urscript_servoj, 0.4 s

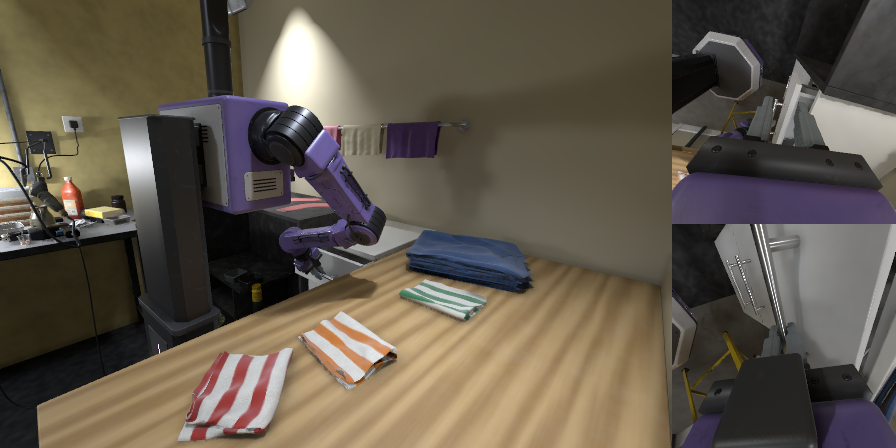R joints 41 18 80 95 -149 -95 42, 401 -18 741, 59 -5 -80, 80 -7 59, 12. L joints 87 63 87 124 -62 -103 3, 416 201 1003, 0 1 -100, 100 0 0, 32. Torso joints 828. Base. Camera -382 -757 1230, 74 62 -26, 65 -76 1
servoj([0.7226, 0.3178, 1.3876, 1.6543, -2.6014, -1.6611, 0.7278]) # right
rq_move(223) # right
servoj([1.5158, 1.1038, 1.5188, 2.1604, -1.0800, -1.8058, 0.0541]) # left
rq_move(168) # left
set_torso([0.828])
set_base([0.000, 0.000, 0.0000])

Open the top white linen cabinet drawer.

servoj([0.7013, 0.3074, 1.2970, 1.7394, -2.5835, -1.7896, 0.8778]) # right
rq_move(255) # right
servoj([1.5170, 1.1048, 1.5188, 2.1640, -1.0803, -1.8066, 0.0571]) # left
set_base([0.000, 0.000, -0.0001])
